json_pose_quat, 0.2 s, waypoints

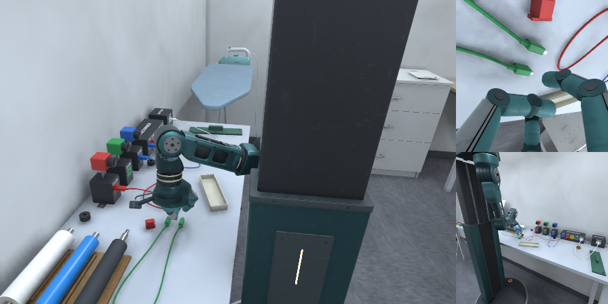R 11 306 59, 50 0 -87, 87 -1 50, 25, tips 0 20 127, 20 11 152, -17 10 152. Base. Camera -679 122 596, 89 7 -45, 10 -99 4
{"arm": {"position": [0.011, 0.306, 0.059], "rotation": [0.182, 0.686, 0.680, 0.183], "gripper": 0.025, "thumb": [0.000, 0.020, 0.127], "index": [0.020, 0.011, 0.152], "middle": [-0.017, 0.010, 0.152]}, "base": [0.000, 0.000, 0.000]}

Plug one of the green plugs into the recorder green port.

{"arm": {"gripper": 0.012, "thumb": [0.000, -0.003, 0.149], "index": [0.020, 0.012, 0.152], "middle": [-0.016, 0.009, 0.152]}}
